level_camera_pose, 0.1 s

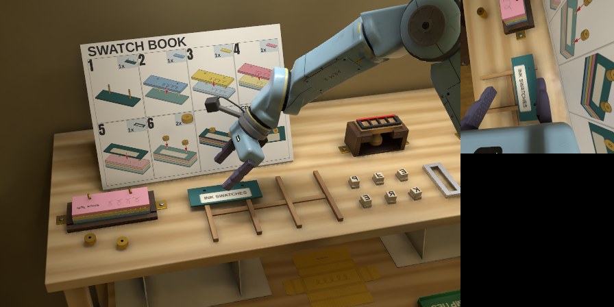R -18 688 862, -64 76 -12, -21 -1 98, 72. Base. Camera 763, 0 62 79, 100 0 0
R496672466436576488479499598072 B500500500

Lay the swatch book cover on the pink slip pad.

R504672467436576487479499598072
